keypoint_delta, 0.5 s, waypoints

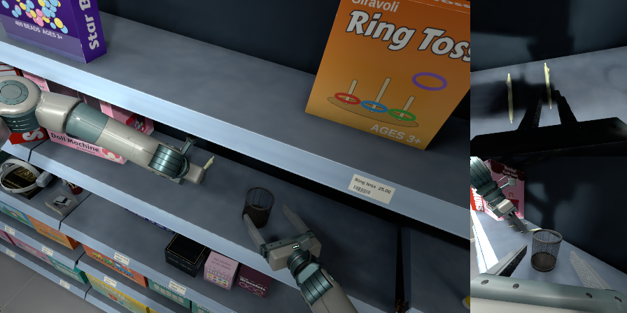R 164 687 491, -34 26 90, 94 0 35, 111. L -49 732 663, 25 79 56, 91 1 -42, 33. Camera 752, 7 69 72, 99 -11 0

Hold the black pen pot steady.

R476511538499500497498501500 L500499501471500514531500487
